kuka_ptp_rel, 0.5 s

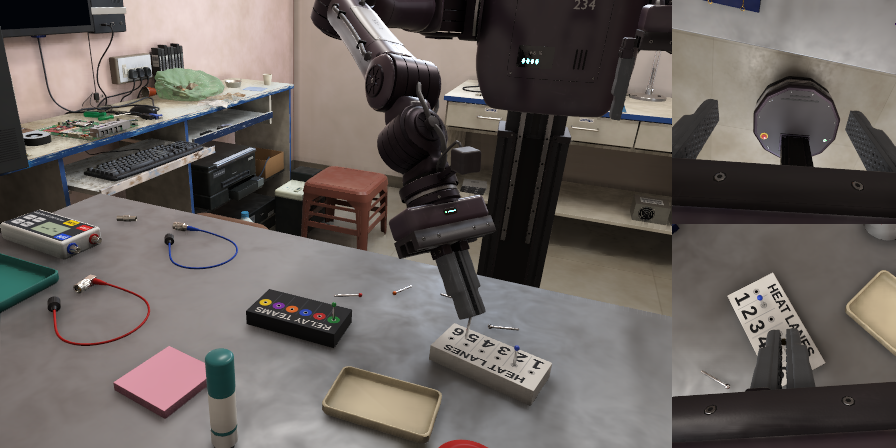R joints 94 28 -113 68 -31 11 94, 715 -83 69, 45 46 -76, 71 -70 -1, 4. L joints 139 18 -128 90 -72 46 154, 513 117 266, 0 0 -100, 0 -100 0, 110. Torso joints 681. Camera 1259 -81 391, -88 -26 -40, -30 95 3

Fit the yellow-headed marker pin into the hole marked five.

R: PTP_REL {A1 -1.39, A2 2.07, A3 0.70, A4 1.84, A5 3.42, A6 -1.37, A7 -0.91}
R: GRIP(0.0)
